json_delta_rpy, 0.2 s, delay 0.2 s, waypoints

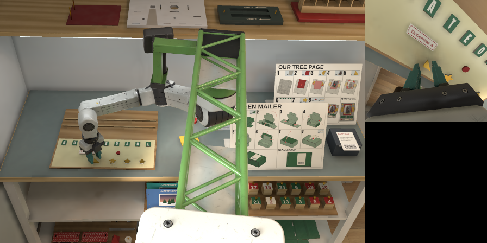R 452 489 830, 0 -1 -100, 78 -63 0, 31. Base. Camera -715 33 2225, 72 5 -69, 10 -99 3

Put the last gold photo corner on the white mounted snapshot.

{"arm": {"position": {"x": -0.4, "y": -0.7, "z": -10.9}, "grip": 0.12}, "base": {"forward": 0.5, "left": -0.4, "turn_left": 0.0}}
